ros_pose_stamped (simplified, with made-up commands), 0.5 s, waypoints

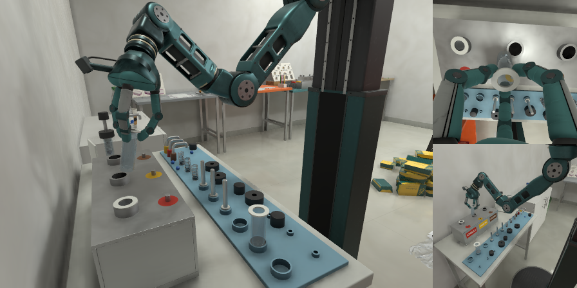R 614 89 243, 23 1 -97, -43 -89 -11, 25, tips 0 -20 152, 18 11 152, -18 10 152. Base. Camera 661 612 376, -40 -86 -31, -90 43 -4
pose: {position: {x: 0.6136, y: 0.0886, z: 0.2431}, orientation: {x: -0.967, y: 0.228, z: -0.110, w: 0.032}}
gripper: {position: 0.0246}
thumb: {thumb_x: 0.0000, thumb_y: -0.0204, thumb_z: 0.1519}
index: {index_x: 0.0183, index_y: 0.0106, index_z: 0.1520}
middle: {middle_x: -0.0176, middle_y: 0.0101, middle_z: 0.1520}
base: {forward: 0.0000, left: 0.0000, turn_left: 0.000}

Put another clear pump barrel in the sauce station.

pose: {position: {x: 0.6326, y: 0.0650, z: 0.2388}, orientation: {x: -0.966, y: 0.227, z: -0.120, w: 0.034}}
gripper: {position: 0.0099}
thumb: {thumb_x: 0.0000, thumb_y: -0.0132, thumb_z: 0.1489}
index: {index_x: 0.0084, index_y: 0.0046, index_z: 0.1476}
middle: {middle_x: -0.0077, middle_y: 0.0042, middle_z: 0.1476}
